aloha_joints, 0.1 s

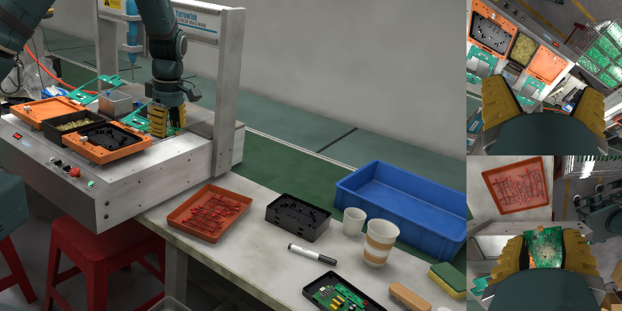R joints 9 25 -12 114 -26 38 -73, 472 -347 262, -1 -2 -100, -96 28 0, 50. L joints -22 28 -3 88 -19 72 27, 549 71 462, 0 0 -100, 0 100 0, 87. Torso joints 106. Camera -369 -688 649, 88 18 -44, 25 -97 9
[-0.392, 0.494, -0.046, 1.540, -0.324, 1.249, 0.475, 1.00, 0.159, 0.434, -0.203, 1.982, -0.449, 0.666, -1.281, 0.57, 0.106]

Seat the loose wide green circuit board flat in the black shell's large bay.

[-0.392, 0.493, -0.046, 1.541, -0.323, 1.248, 0.475, 1.00, 0.032, 0.463, -0.213, 2.012, -0.472, 0.662, -1.096, 0.49, 0.106]
